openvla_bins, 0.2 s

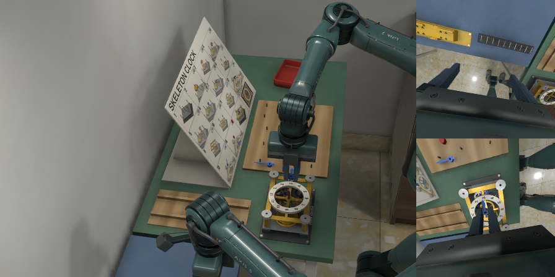R 202 88 1391, 7 73 68, 98 9 -19, 12. L 13 280 1122, 6 73 68, 22 -67 70, 110. Base. Camera 1139, -7 -73 -68

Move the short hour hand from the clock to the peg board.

137 111 158 128 128 128 0 128 128 128 128 128 128 255 128 128 128
